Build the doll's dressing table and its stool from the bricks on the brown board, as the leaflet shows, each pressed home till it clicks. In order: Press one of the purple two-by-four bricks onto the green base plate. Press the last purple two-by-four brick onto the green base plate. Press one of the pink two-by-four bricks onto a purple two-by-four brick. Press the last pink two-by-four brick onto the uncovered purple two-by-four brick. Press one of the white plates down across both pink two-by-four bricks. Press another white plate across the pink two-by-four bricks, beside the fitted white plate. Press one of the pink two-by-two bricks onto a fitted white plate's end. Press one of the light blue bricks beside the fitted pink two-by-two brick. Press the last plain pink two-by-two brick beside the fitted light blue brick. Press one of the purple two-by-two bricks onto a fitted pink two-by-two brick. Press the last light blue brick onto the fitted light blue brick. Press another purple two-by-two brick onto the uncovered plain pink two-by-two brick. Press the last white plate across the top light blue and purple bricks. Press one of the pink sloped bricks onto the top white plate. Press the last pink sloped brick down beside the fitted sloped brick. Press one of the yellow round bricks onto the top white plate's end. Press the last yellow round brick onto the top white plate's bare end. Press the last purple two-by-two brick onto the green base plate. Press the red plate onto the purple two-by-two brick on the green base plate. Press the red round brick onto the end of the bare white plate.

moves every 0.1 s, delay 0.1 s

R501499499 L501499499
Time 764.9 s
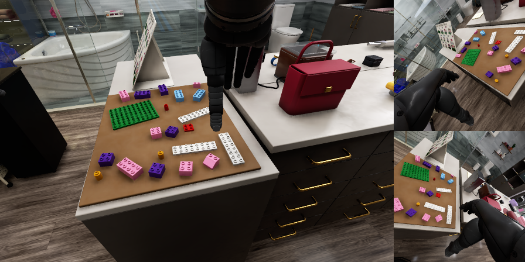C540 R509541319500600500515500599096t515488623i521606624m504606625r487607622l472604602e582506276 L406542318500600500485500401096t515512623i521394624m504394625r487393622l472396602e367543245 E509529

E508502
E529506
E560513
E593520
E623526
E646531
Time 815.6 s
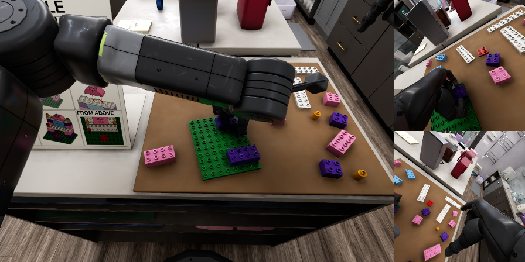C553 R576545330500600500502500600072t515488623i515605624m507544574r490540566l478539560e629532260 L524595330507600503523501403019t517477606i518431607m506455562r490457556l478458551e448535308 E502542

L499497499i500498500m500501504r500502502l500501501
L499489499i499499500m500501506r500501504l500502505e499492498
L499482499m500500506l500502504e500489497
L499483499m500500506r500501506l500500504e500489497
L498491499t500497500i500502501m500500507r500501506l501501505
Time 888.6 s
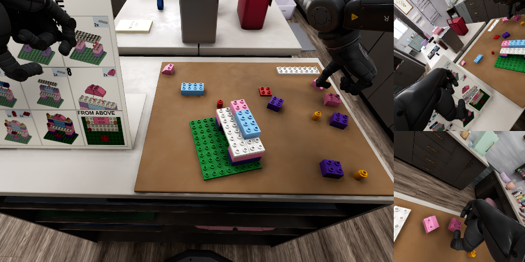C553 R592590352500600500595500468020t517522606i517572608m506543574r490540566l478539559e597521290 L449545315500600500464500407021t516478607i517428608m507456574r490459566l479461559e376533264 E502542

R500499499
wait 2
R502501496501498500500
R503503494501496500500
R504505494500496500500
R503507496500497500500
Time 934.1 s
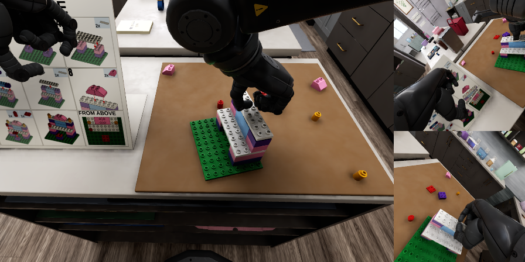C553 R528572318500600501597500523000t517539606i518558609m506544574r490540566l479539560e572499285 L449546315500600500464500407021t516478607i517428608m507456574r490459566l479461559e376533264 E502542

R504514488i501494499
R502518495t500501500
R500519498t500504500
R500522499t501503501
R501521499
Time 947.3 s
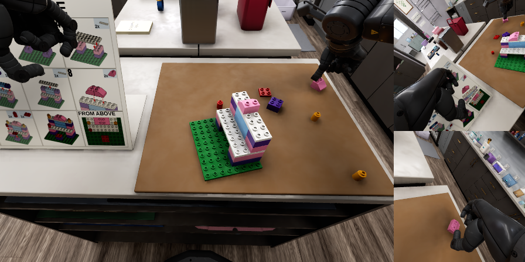C553 R590590369500600500581500559021t517522606i517572608m506543574r490540566l479539560e609527285 L449546315500600500464500407021t516478607i517428608m507456574r490459566l479461559e376534264 E502542

R501512499i500499500
R500509499t500503500i500497499r500500499l500500499
R500506499t500502500i500499500r499500500l500499500
Rt500503499i500497499r500500499l500500499
R501500499t500499500i500501500r500500501l500500501
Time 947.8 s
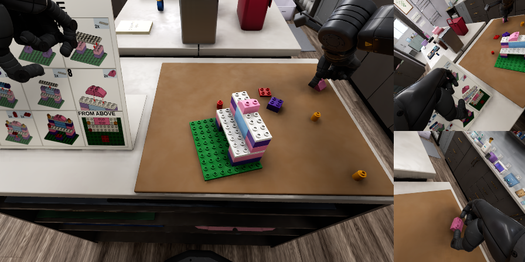C553 R591596368500600500581500559018t517523606i517570607m506543574r490540566l479539559e609530286 L449546315500600500464500407021t516478607i517428608m507456574r490459566l479461559e376534264 E502542

Rt500499500
Rt500503501i500496501
hold
Rt501504500
Rt500501499i500498499r500500499l500500499
R500499499t500505498i501494497m500500498r500500498l500500498
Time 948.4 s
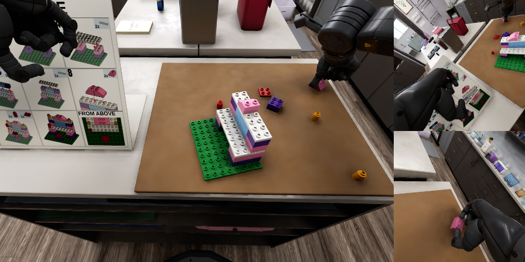C553 R591596368500600500581500559015t517525607i517567609m506543574r490540567l479539560e609530286 L449546315500600500464500407021t516478607i517428608m507456574r490459566l479461559e376534264 E502542

Rt501509496i502490495m500500497r500500497l501500497
Rt501511496i502489495m500500497r500500497
Rt501512496i502488495m500500497r500500497l501501497
Rm500500497r500500497
Rt501512495m500500497r500500497l501500498
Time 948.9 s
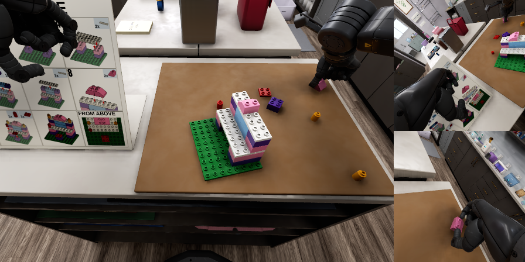C553 R591596368500600500581500559015t517525607i517567608m506543571r490540563l479539557e609530286 L449546315500600500464500407021t516478607i517428608m507456574r490459566l479461559e376534264 E502542

Rm500500497r500500497l500500498
R500498499
R497489496m500500497r500501497l500500498
R492479492500501500500
R481468482500503500500m500500497r500501498l500501498
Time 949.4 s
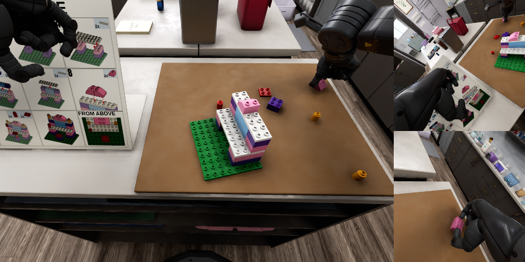C553 R591595368500600500581500559015t517525607i517567608m506543566r490540559l479540554e609529285 L449546315500600500464500407021t516478607i517428608m507456574r490459566l479461559e376534264 E502542

R470464473500505500500
R462462467500507500500
R459463465500508500500m500502499r499501499l500501499
R458464464500508500500e484474497
R458464463499508500500e481473497
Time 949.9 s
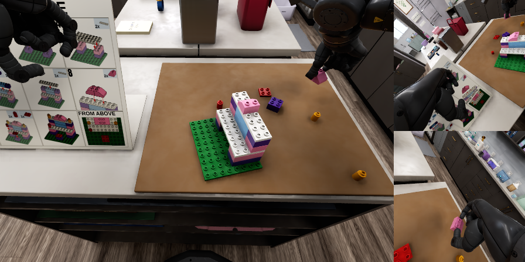C553 R577579356500600501585500552015t517525607i517567608m506544563r490541557l478541552e607520283 L449546315500600500464500407021t516478607i517428608m507456574r490459566l479461559e376534264 E502542

R458465463499508500500r500502499
R458464463499508500500
R459465464499507501500e473470495
R459465463499507501500e469465491
R458464463500508501500e467466490
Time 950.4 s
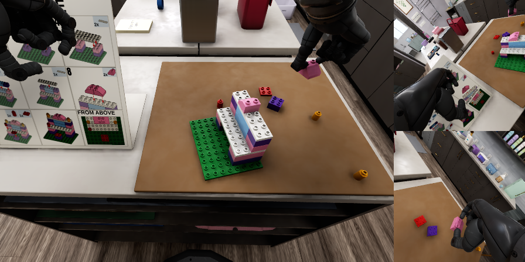C553 R558562339500600500591500541016t517525607i517567608m506545563r490543556l478542551e597507281 L449545315500600500464500407021t516478607i517428608m507456574r490459566l479461559e376533264 E502542

R458465463500508500500e467472491
R457467463499508500500e462470486
R458474463499508500500e461472485
R462496467499507501500e466481492
R470523472500506501500
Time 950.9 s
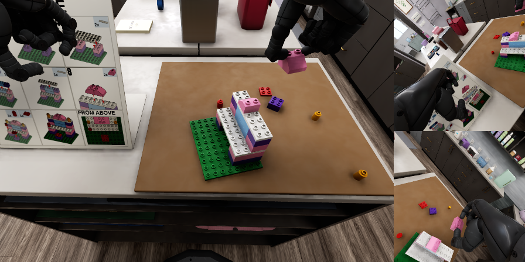C553 R538547321500600501596500529016t517525607i517567608m506545563r490543556l478542551e581492274 L449545315500600500464500407021t516478607i517428608m507456574r490459566l479461559e376533264 E502542

R483545483
R494551493
R500545499
R501532499
R501516499500500500500e496504505
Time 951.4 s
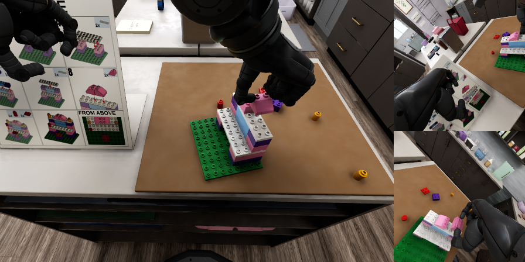C553 R529565314500600500597500524016t517525607i517567608m506545563r490543556l478542551e574494279 L449546315500600500464500407021t516478607i517428608m507456574r490459566l479461559e376533264 E502542

R501505498
hold
hold
hold
hold
hold
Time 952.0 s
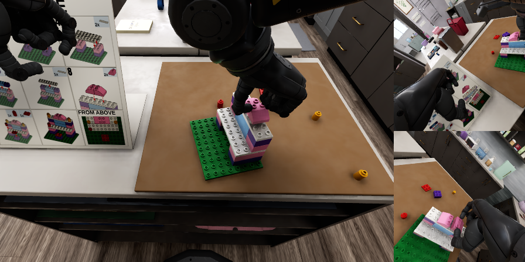C553 R529569314500600500597500524016t517525607i517567608m506545563r490543556l478542551e573495280 L449545315500600500464500407021t516478607i517428608m507456574r490459566l479461559e376533264 E502542

R502499499
hold
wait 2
R500501501501500501500
R499503503501500502500
R500504503501500502500
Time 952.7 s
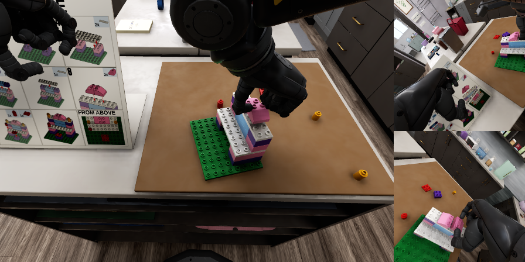C553 R529569315499600501597501524016t517525607i517567608m506545563r490543556l478542551e573495281 L449545315500600500464500407021t516478607i517428608m507456574r490459566l479461559e376533264 E502542

R500502502
R501502500
R501503499t500514494i502486493
R501506499t501519491i504482490
R501508499t501520491i504481490
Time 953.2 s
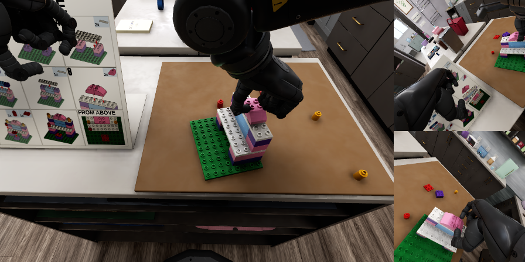C553 R529571316498600502597502524016t517525607i517567608m506545563r490543556l478542551e574496281 L449545315500600500464500407021t516478607i517428608m507456574r490459566l479461559e376533264 E502542

R501511499
R501512499
R501511500
R501511500
hold
hold
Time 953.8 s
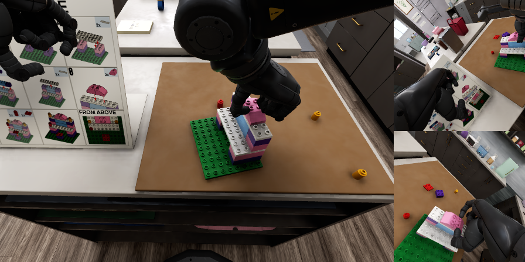C553 R529572316498600503597501523016t518525606i520568607m506545563r490543556l478542551e574496283 L449546315500600500464500407021t516478607i517428608m507456574r490459566l479461559e376533265 E502542

R501505500t501510497i500490497
R501501499500500500500t500500501i500499500
R501500499t500499500i500501500
R501500499t500498500i500502500
R501499499t500497500i500503500
R502495498t500499500i500500501
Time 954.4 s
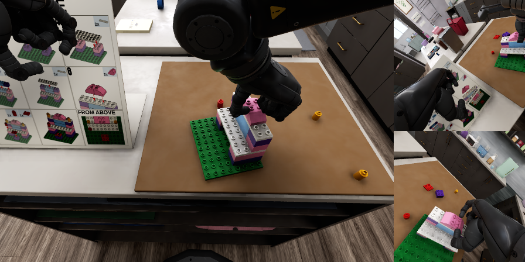C553 R529572315498600503597501523018t517524606i520569607m506545563r490543556l478542551e573496282 L449545315500600500464500407021t516478607i517428608m507456574r490459566l479461559e376533264 E502542

R506484497500501500500t499495500i499505500m500499502r500499502l500499501
R513475494500503500500t498490504i497511504m500499506r500498504l500499504
R530476488499507500500t498487509i496514509m500498507r500496505l500499503e524490481
R547485482498511499500m500499507r500498506l501499505e535493477
R556496479498513499500i498505505m500500506r500500504
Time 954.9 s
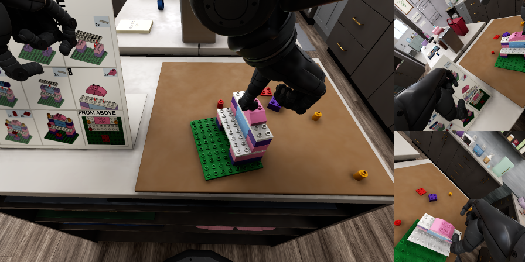C553 R536565313498600502598501517035t516512612i517582614m506543569r490540560l478540554e578494278 L449546315500600500464500407021t516478607i517428608m507456574r490459566l479461559e376533264 E502542

R554503480498512499500t499499502r500501503l500500503
R541508485499509499500i499500500r500500502l500500502
R527509490499506499500m500500501r500500502
R513506494r500500502
Rl501500501
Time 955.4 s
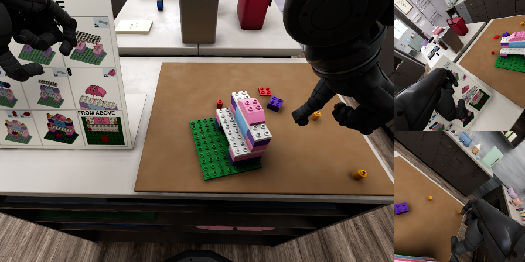C553 R556567306499600500600501502039t515510616i515584616m506544574r490540565l478540558e595496270 L449545315500600500464500407021t516478607i517428608m507456574r490459566l479461559e376533264 E502542

R501500499500501500500
R500499499
Rl500499501
Rt501499500i500501501m500500501
Rt501495504i501506506m499501512
Rt501488508i504514509m498514535
